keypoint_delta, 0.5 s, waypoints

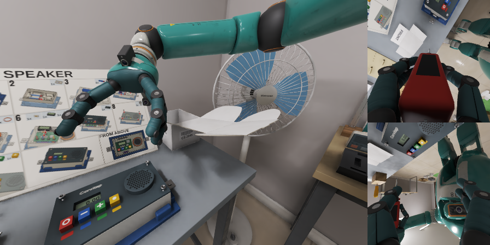R -101 70 154, -8 58 -81, 100 0 -9, 111, tips 0 -65 146, 12 64 147, -12 64 147. L -278 10 1, -1 100 -1, 87 0 -49, 35, tips 0 26 145, 12 -26 146, -12 -27 147. Base. Head -46 22. Camera 255, 0 37 93, 100 0 0

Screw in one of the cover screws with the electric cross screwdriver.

R500500500496500500505500500t500499500i500500500m500500500 L581499550461500490534499514t500464481i500532487m500532488 B500500500
